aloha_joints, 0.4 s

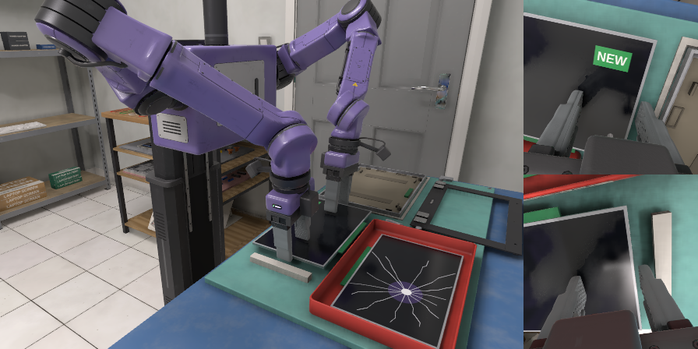R joints 134 49 29 120 -53 -59 61, 429 -224 41, -1 14 -99, 5 -99 -14, 60. L joints 123 8 48 107 -45 -50 -91, 418 -13 41, 0 -14 -99, -4 99 -14, 60. Torso joints 713. Base. Camera 738 -746 400, -55 76 -35, 81 59 -1
[2.154, 0.145, 0.832, 1.869, -0.792, -0.864, -1.593, 0.64, 2.332, 0.860, 0.505, 2.095, -0.933, -1.029, 1.058, 0.64, 0.713, 0.000, 0.000, 0.000]

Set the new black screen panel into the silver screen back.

[2.148, 0.128, 0.838, 1.854, -0.788, -0.865, -1.588, 0.64, 2.319, 0.850, 0.520, 2.097, -0.939, -1.025, 1.074, 0.64, 0.713, 0.000, 0.000, 0.000]
